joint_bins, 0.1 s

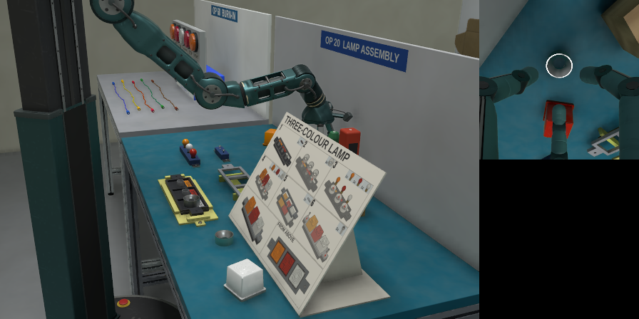R joints -26 40 64 17 -67 154, 581 277 88, 0 0 -100, -64 -77 0, 56, tips 0 -36 153, 31 18 153, -31 18 153. Torso joints 699. Base. Camera 762 -1213 608, -26 90 -35, 96 28 1

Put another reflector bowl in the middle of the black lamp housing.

128 128 129 128 127 128 96 128 128 128 128 128 128 128 128 128 123 128 128 128
